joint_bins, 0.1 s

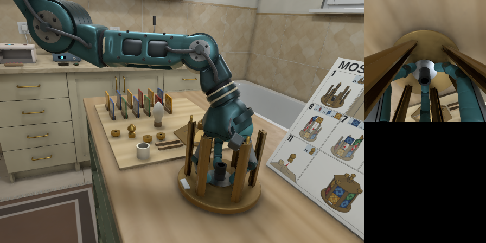R joints 52 24 67 -19 -55 -149, 365 -409 34, 1 0 -100, -23 97 0, 44, tips 0 -31 151, 26 15 151, -26 15 152. Torso joints 812. Base. Camera -7 -637 324, 68 63 -39, 70 -71 7

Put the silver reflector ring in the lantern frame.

128 128 128 128 128 128 100 128 128 128 128 128 128 128 128 128 128 128 128 128
